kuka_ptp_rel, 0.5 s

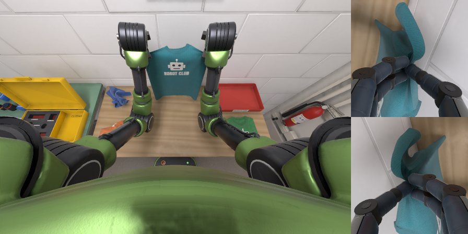R joints -13 32 127 -19 -96 -167, 619 -150 435, 42 0 -91, -89 20 -41, 0, tips 0 -5 145, 12 7 146, -12 8 146. L joints -14 32 127 -21 -96 -167, 618 145 434, 42 0 -91, 89 21 41, 0, tips 0 3 145, 12 -9 146, -12 -9 146. Torso joints 657. Base. Head 0 66. Camera 94 0 839, 40 0 -92, 0 -100 0

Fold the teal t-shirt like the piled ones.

R: PTP_REL {A1 -1.60, A2 -9.23, A3 7.74, A4 -0.86, A5 -3.71, A6 0.44}
L: PTP_REL {A1 -1.93, A2 -9.25, A3 7.86, A4 -1.20, A5 -3.73, A6 0.68}
